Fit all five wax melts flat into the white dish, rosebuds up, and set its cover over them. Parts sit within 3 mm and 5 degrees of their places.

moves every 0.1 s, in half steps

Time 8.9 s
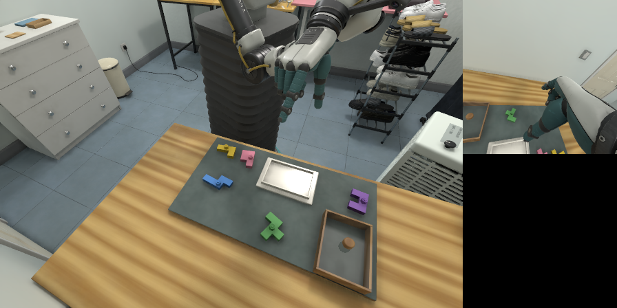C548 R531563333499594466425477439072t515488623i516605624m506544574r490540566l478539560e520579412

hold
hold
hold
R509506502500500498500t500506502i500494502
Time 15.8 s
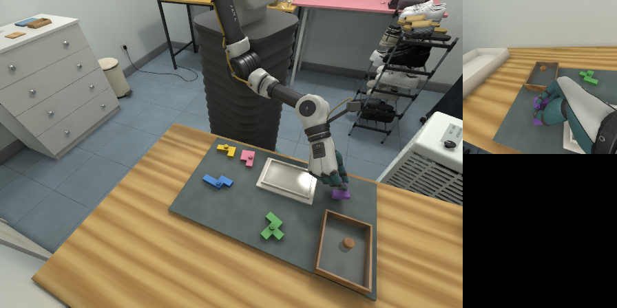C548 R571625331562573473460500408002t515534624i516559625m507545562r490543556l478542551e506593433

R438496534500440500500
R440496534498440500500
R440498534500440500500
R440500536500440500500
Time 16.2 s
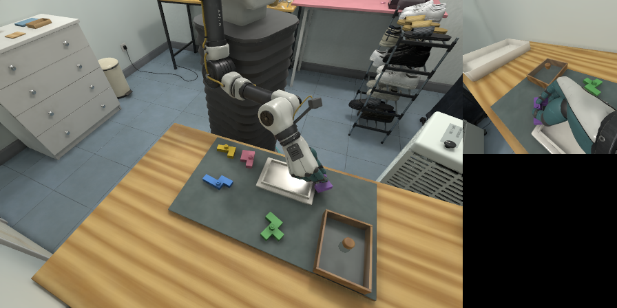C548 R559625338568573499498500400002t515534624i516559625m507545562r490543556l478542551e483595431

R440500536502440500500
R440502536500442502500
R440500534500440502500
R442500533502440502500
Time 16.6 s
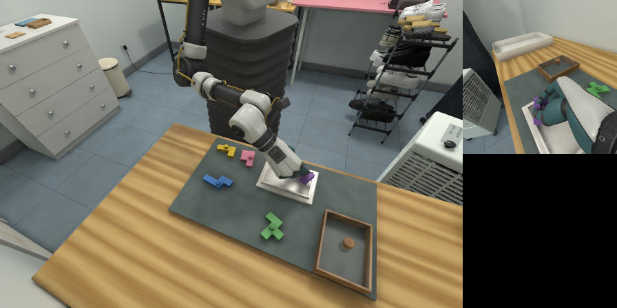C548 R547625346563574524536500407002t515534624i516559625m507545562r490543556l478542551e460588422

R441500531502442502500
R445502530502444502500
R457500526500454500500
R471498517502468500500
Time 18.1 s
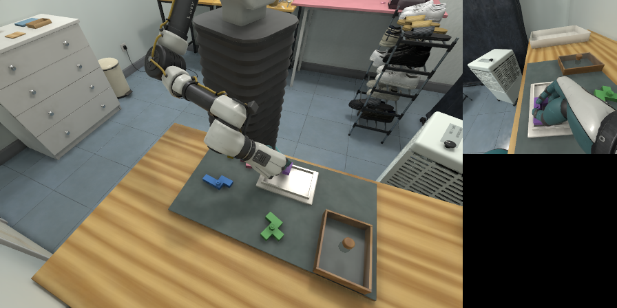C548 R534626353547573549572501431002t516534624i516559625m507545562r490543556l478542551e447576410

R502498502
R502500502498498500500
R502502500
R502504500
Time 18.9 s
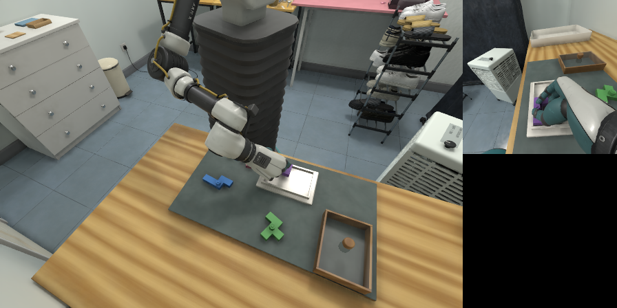C548 R534628353546574549573500431002t516534624i516559625m507545562r490543556l478542551e449577410

R501508506
R501508506
R501504504
hold
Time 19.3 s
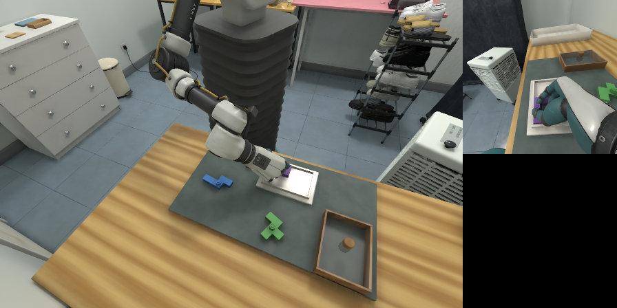C548 R534630353546574549573500431002t516534624i516559625m507545562r490543556l478542551e450578411

R502496502
hold
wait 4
Rt501507498i501494498
Rt500502500i500498500
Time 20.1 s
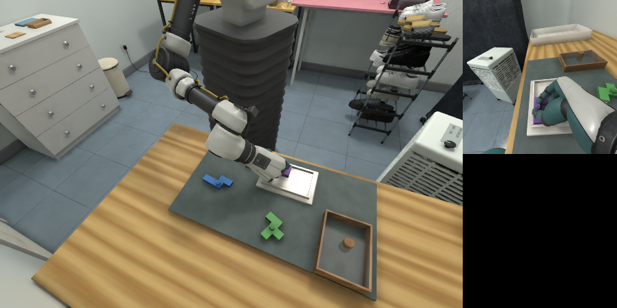C548 R534630353546574549573500431003t516534624i516559625m507545562r490543556l478542551e450578411

Rt500499500i500501500
Rt500497500i500503500
Rt500495500i500505500
hold
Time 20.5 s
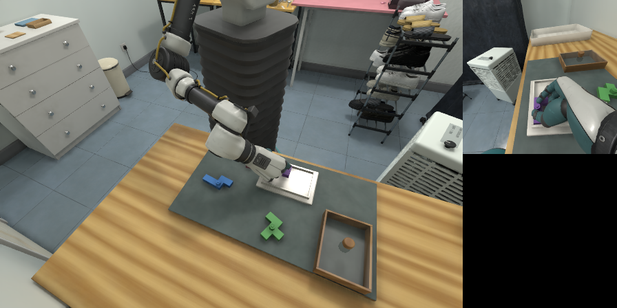C548 R534630353546574549573500431009t516530624i516563625m507545562r490543556l478542551e450578411

Rt500497500i499503500m500499504r500499502l500499501
Rt500498500m500498507r500498506l501498505
hold
Rm500500504r500499504
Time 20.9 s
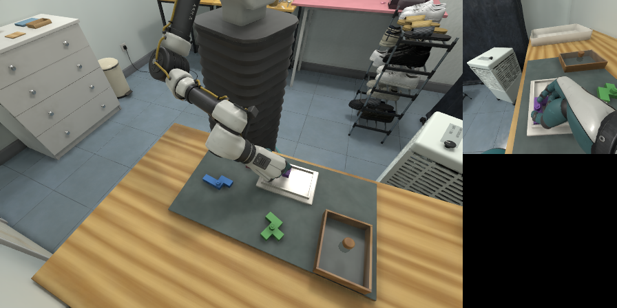C548 R534630353546574549573500431011t516528624i515566625m507543569r490541561l479540555e450578411

R500494502l500500502
R498484502500502502500
R493474506498506502500m499500502r500500502l500500502
R478464513495514505500i500501500
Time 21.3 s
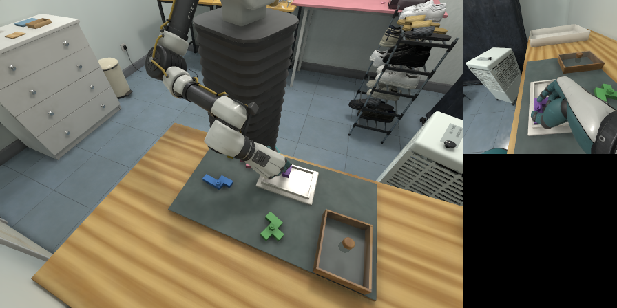C548 R533627354547575548571501430011t516528624i515566625m506543571r490541563l478540557e447577411

R462462523493524508500m500500502r500500502
R448472532492532510500m500500502r500500502l500500501
R443486537492536510500m500500502
R445494537492536510500m500500502r500499501l501500501
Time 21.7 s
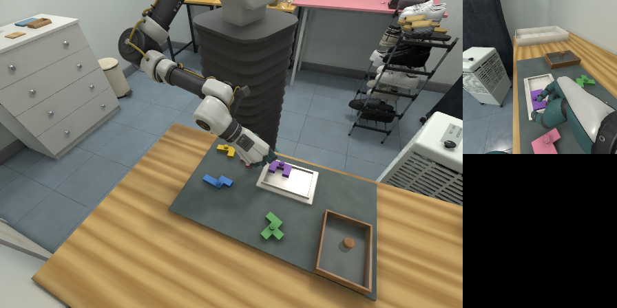C548 R523623359550580533555501416012t516528624i515567625m506543573r490541565l478540558e430566416

R450494535492536512500m500501502r500499501
R456496532494534511500
R455498530494534511500l500499501
R451500529496534511500
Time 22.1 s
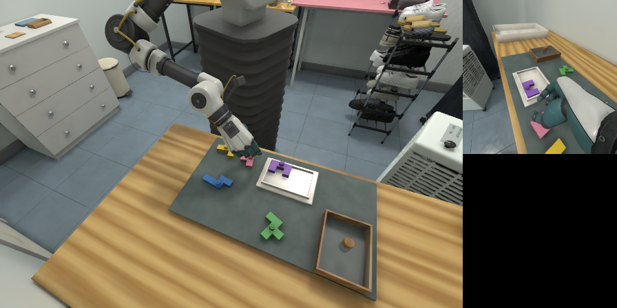C548 R514623364549585518535500406012t516528624i515567625m506544574r490540566l479539559e421559424

R446502532497536513500
R439504538495542515500
R433504541496548517500
R428504544498552519500
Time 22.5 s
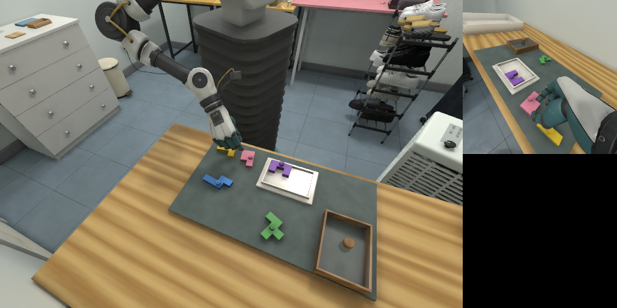C548 R501624371543590503507500400012t516528624i515567625m506544575r490540566l479539560e414552430

R429504542500550518500
R446504532500540516500
R465502520501528512500
R486500509
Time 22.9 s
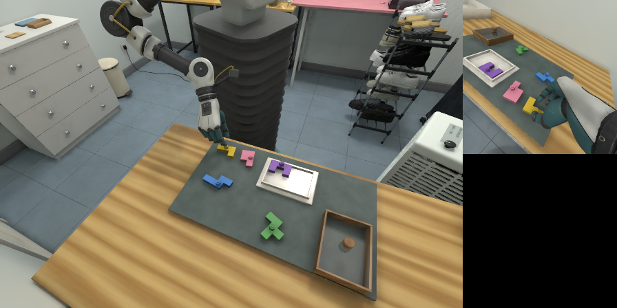C548 R491625376535594494484499401012t516528624i515567625m506544575r490540566l479539560e413554442

hold
hold
hold
hold
hold
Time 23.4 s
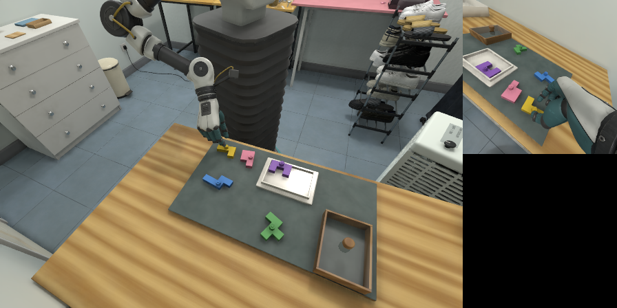C548 R490625376534594493482500402012t516528624i515567625m506544575r490540566l479539560e413554442

hold
R506500501
hold
hold
hold
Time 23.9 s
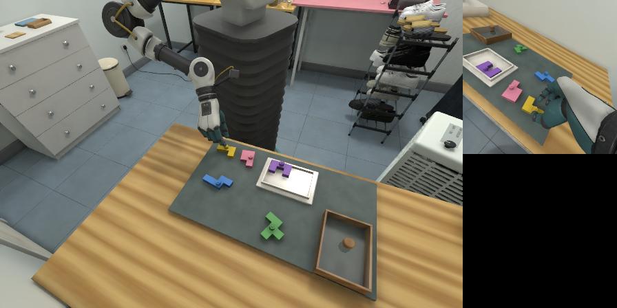C548 R490625376534594494482500402012t516528624i515567625m506544575r490540566l479539560e413555443

R505502497
R505508495
R505514497
R504518499500502500500
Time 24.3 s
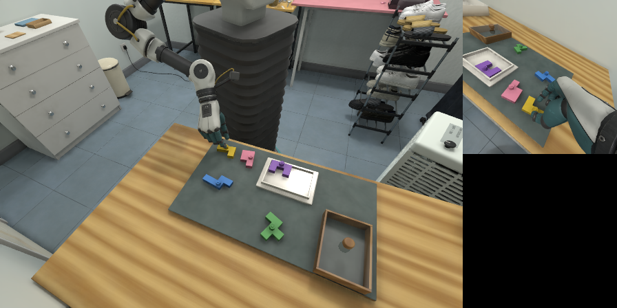C548 R490627376534594494482500402012t516528624i515567625m506544575r490540566l479539560e415557445

R504520499
R502522500
R504516499
R504510501
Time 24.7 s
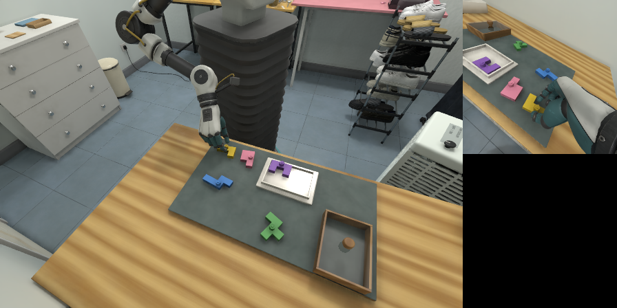C548 R490631376534594493481500402012t516528624i515567625m506544575r490540566l479539560e418563450

hold
hold
hold
Rt499504500i500495500
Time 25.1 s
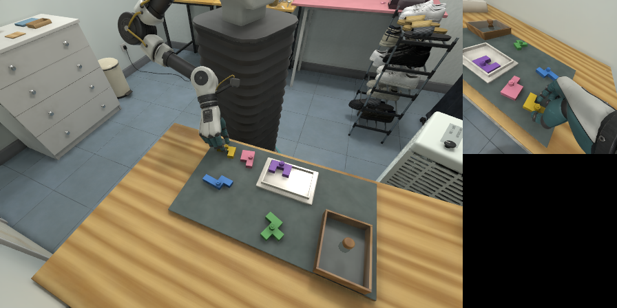C548 R490632376534594493481500402012t516528624i515567625m506544575r490540566l479539560e419564451

hold
Rt499504500i500495500
Rt500504500i500495500
Rt500504500i500495500
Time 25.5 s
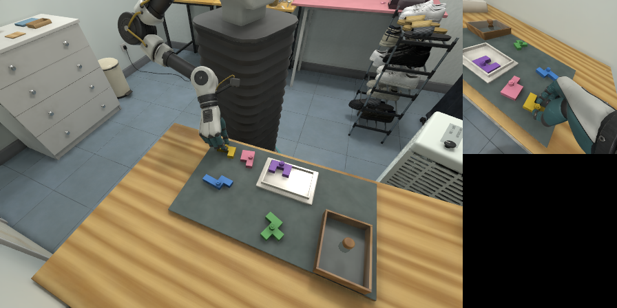C548 R490632376534594493481500402005t515532624i515561626m506544575r490540566l479539560e419564451

Rt500504500i500494500
Rt501502499i501496499m500500499
Rt501507498i501493497m500500497r500500498l500501498
Rt501510497i502490496r500500497l501500497
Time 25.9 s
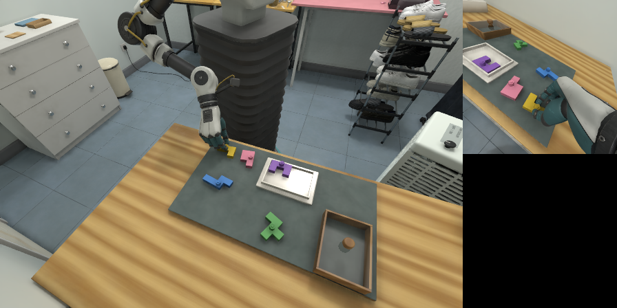C548 R490632376534594493481500402003t515533624i516558625m506544573r490540565l478539559e419563451

Rm500500497l501501497
R504494499t501511497m500500497r500500497l501501497
R504488499m500500497r500500497
R502480502i501490497m500500497r500500497l500500498
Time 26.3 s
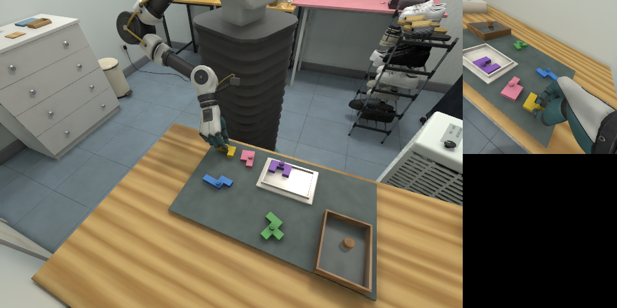C548 R490630376534594493481500402002t515534624i516558625m506544569r490540561l479540555e418563451

R502470502m500500497r500500497l500500498
R502466500
R504468499m500500497r500501497l500501498
R504478501
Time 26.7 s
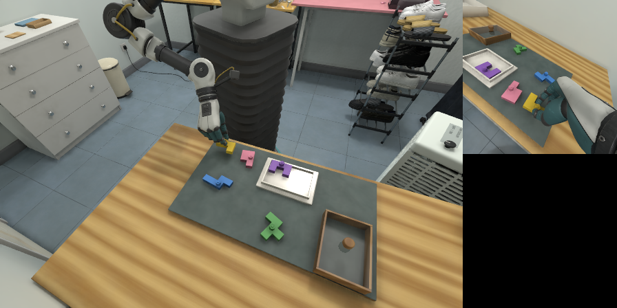C548 R490625376534594493481500402003t515534624i516558626m507544566r490540558l479541553e414555443

R504488501m500500497l500501498
hold
Rm500501498r499501499l500501499
hold
R505498497
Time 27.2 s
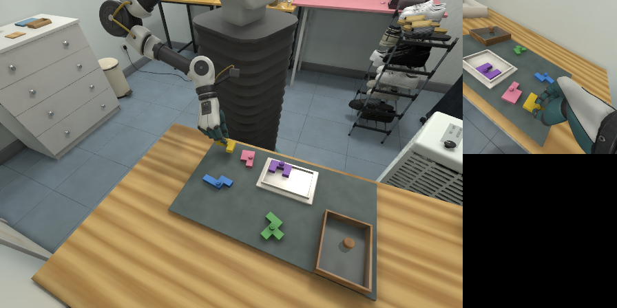C548 R490624376534594493481500402003t515534624i516558626m507545563r490542557l478542551e413553441

R510496488500508500500r500502499
R517492474500516500500
R529490455498532500500
R540488438498544500500
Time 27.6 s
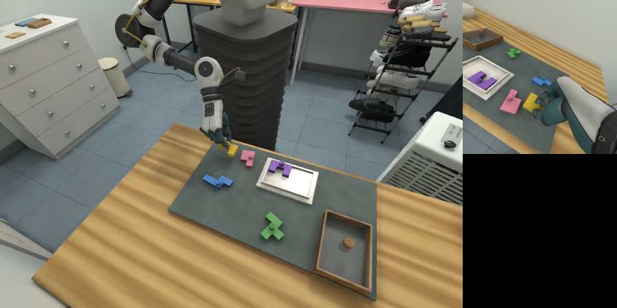C548 R493623369533594488468499405003t515534624i516558626m507545563r490543556l478542551e419564445

R552490429500554500500
R558490428500560500500
R566494426500564500500
R574496428500568500500
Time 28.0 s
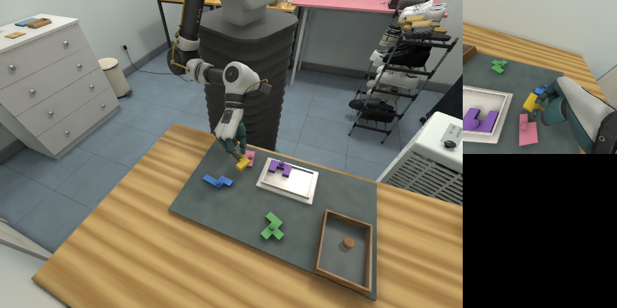C548 R502622357527594478438500422003t515534624i516558626m507545563r490543556l478542551e453590448

R585498430500572500500
R593500437500574500500
R598502444498572500500
R600504453498570500500
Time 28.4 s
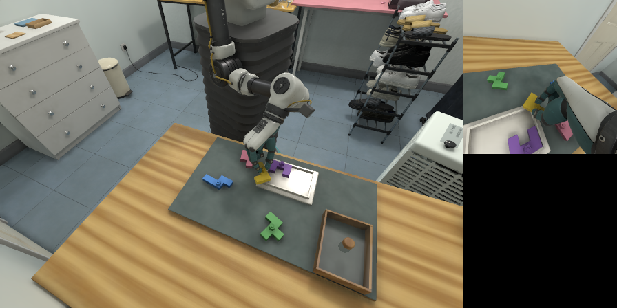C548 R521623343512594467406500465003t515534624i516558626m507545563r490543556l478542551e492596436

R598506462498566500500
R592506472500562500500
R587506479500556500500
R579504487500548500500
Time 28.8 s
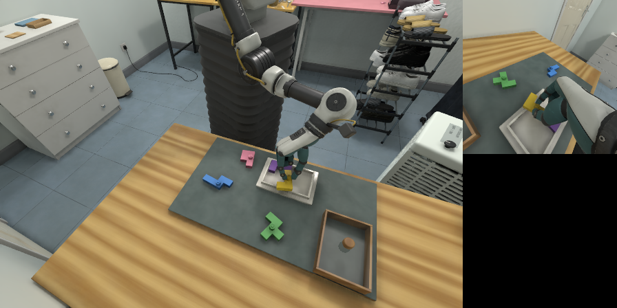C548 R538625337498593464400499505003t515534624i516558626m507545563r490543556l478542551e518584421

R572504492498542500500
R562504495498538500500
R551502497500530498500
R533500501500520498500
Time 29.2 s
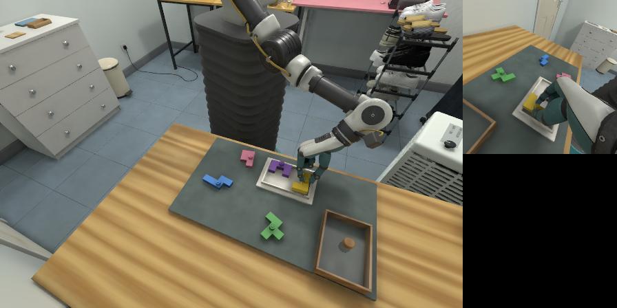C548 R549626336490593465403499526003t515534624i516558626m507545563r490543556l478542551e533569410

hold
R503498505500504500500
hold
hold
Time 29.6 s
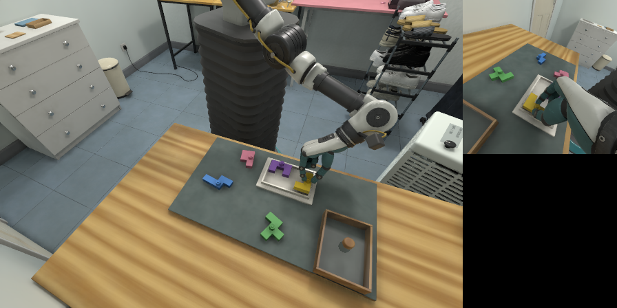C548 R550626336488593465405500531003t515534624i516558626m507545563r490543556l478542551e536565408

R500496502
R498496502502498500500
R497496503
R495498503
hold
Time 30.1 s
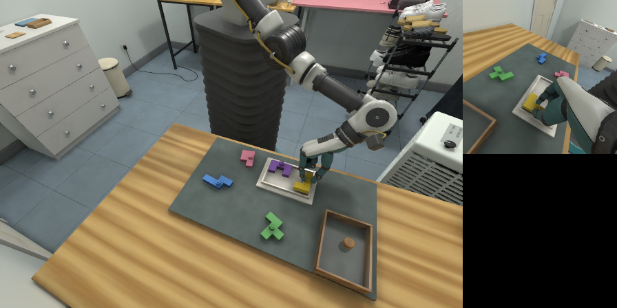C548 R550626336489593466405499530003t515534624i516558626m507545563r490543556l478542551e535565408

R498502502
R500506502
R500508502
R500508502
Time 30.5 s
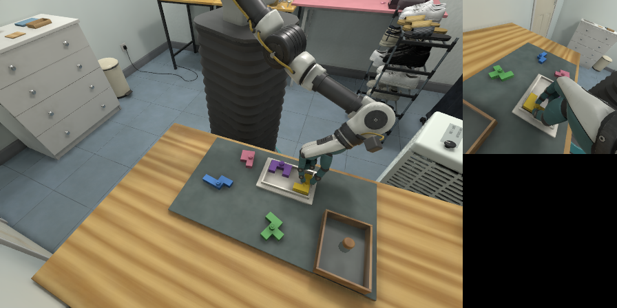C548 R550628336489593466405499530003t515534624i516558626m507545563r490543556l478542551e535565407

R502508500
R502506498
R502502498
R500500502
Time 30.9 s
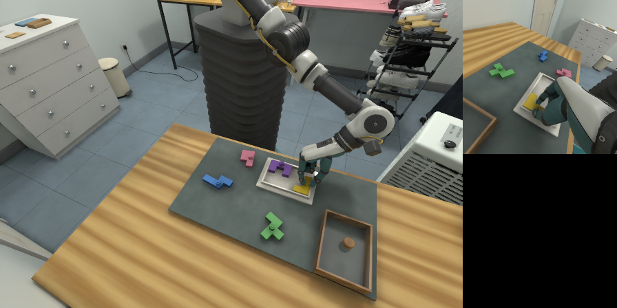C548 R550630335489593466405499530003t515534624i516558626m507545563r490543556l478542551e537562406

R500498502
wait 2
Rt500510497i502490497
Rt500505499i501495499
Rt500499500i500501500
Rt500497500i499502500
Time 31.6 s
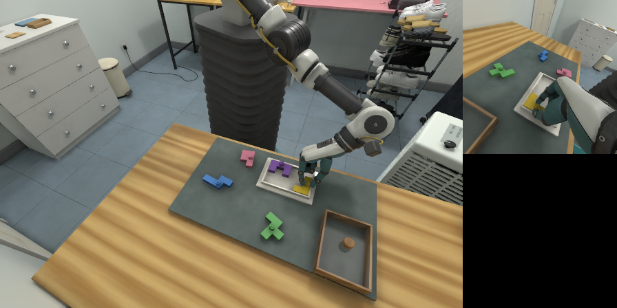C548 R550630335489593466405499530004t515534624i516559626m507545563r490543556l478542551e537561405

Rt500495500i499504500
Rt500493500i499507499m500499503r500498502l500499502
Rt500496500r500499504
Ri500503500m500499507r500498507l501498505
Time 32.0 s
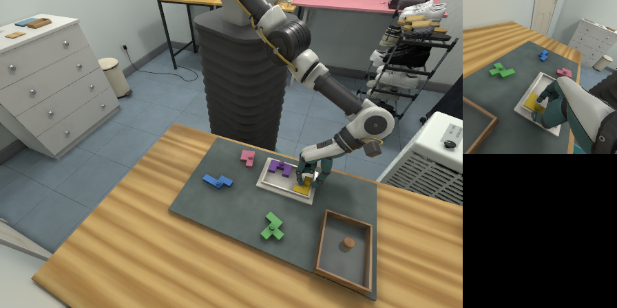C548 R550630335489593466405499530013t515527624i515566625m507544565r490542558l478541553e537561405

Rm500500505l500499503
R499494504m499500504r500500504
Rm499500502r500500502l501499503
R498488502m500500502r500500502
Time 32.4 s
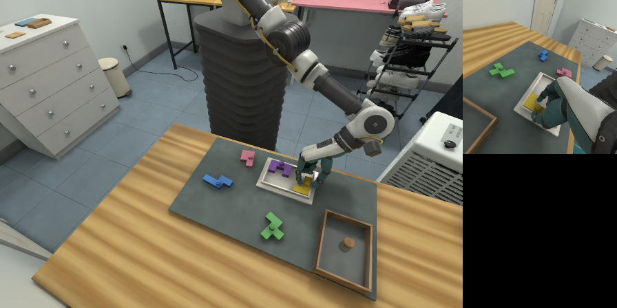C548 R550630335489593466405499530013t515527624i515567626m506544570r490541563l478540556e537562406

R498480502m500500502l501499503
R488472503498494500500m500500502r500500502
R473468506496486501500m500500502r500499501l500500501
R455470508494480501500m500500502
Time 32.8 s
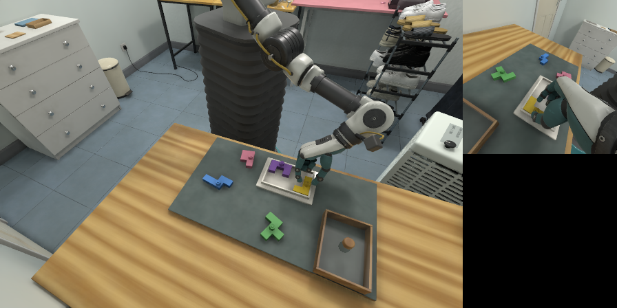C548 R548626335490593465403500526013t515527624i515567626m506544573r490541566l479539559e533569409

R439478509490472502500
R426488510486468503500
R412496511484460501500
R400498512482454500500
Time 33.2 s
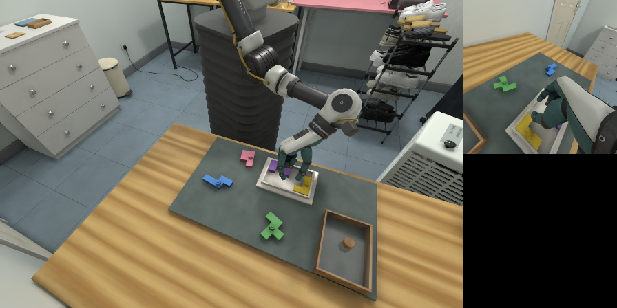C548 R535623336498590457400500505013t515527624i515566626m506544574r490540566l479539559e518585421

R386500513480448500500
R376500513479444498500
R370502512478442495500
R372504512478442493500
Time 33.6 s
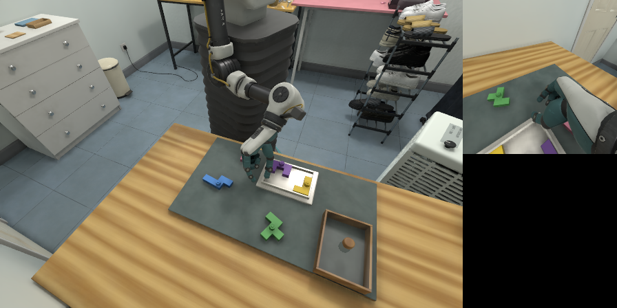C548 R512624337517584448405500469013t515527624i515566626m506544574r490540566l479539559e485596436

R377504510480444492500
R386504511482448492500
R398504510486454491500
R426504508490464492500
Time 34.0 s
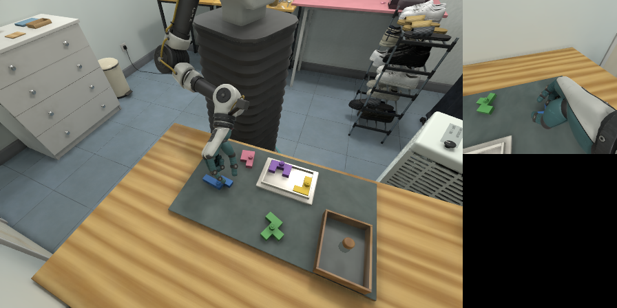C548 R491625339540576448421500439013t515527624i515566626m506544574r490540566l479539559e440583440

R452502504494476493500
R478500501497488497500
hold
hold
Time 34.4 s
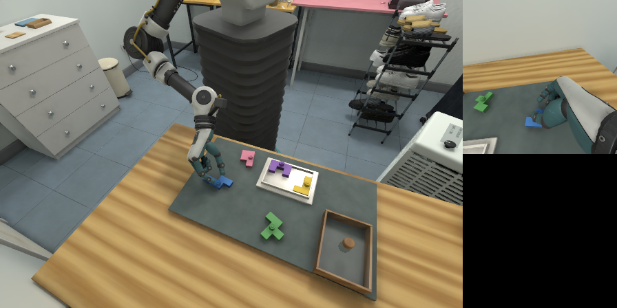C548 R484625340548573452429500430013t515527624i515566626m506544574r490540566l479539559e426570436

hold
hold
hold
R500498500
R500498500
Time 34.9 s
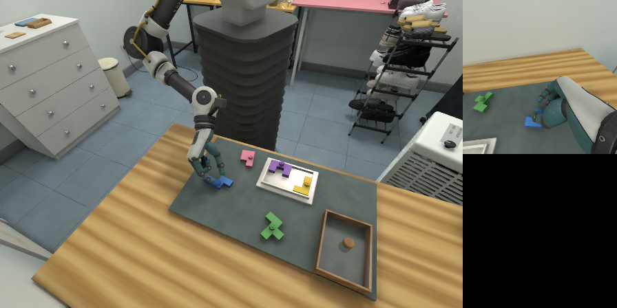C548 R484626340548573451429500430013t515527624i515566626m506544574r490540566l479539559e426570436

hold
hold
R504502499
R506508499
R508516498
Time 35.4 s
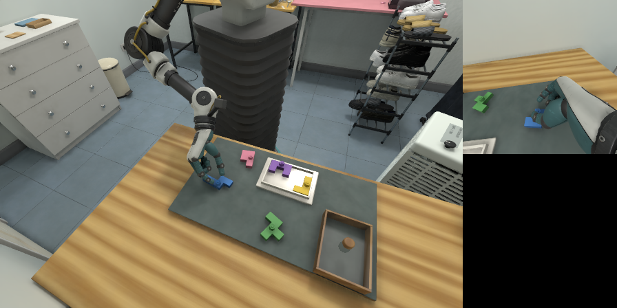C548 R484626340548573451429500430013t515527624i515566626m506544574r490540566l479539559e426571436

R506520499
R504522499
R502520500
R502516500
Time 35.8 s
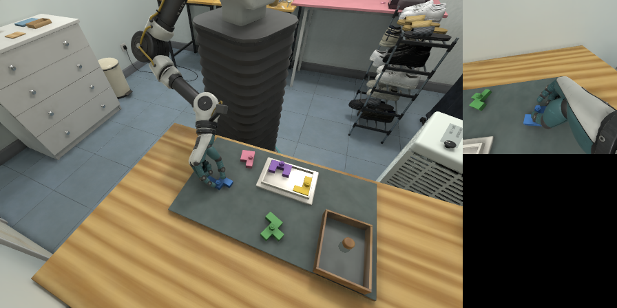C548 R485631339548573451429500430013t515527624i515566626m506544574r490540566l479539559e430575438

hold
R502502500
hold
Rt500505500i500494500
hold
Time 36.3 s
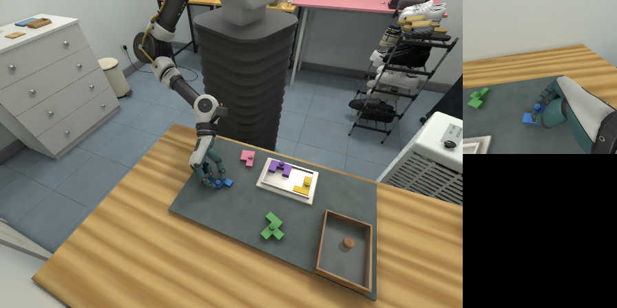C548 R485632339548573451429500430012t515528624i515565626m506544574r490540566l479539559e430575439

Ri501493500
Rt499505500i501493500
Ri501493500
Rt499505500i500499499
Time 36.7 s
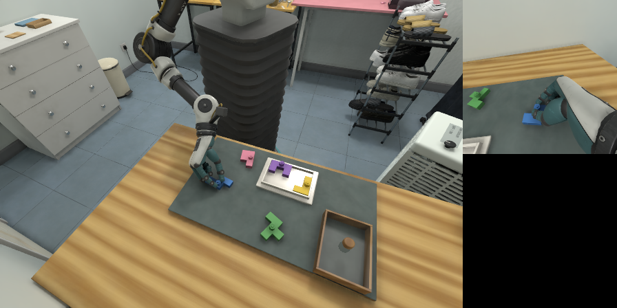C548 R484632339548573451429500430004t516532625i516559627m506544574r490540566l479539559e430575439

Rt499504499i501493498
Rt500508497i502489496m500500498r500501498l500501498
Rt500510496i502486495m500500497r500500497l501500497
Ri502487496m500500497r500500497l501500497
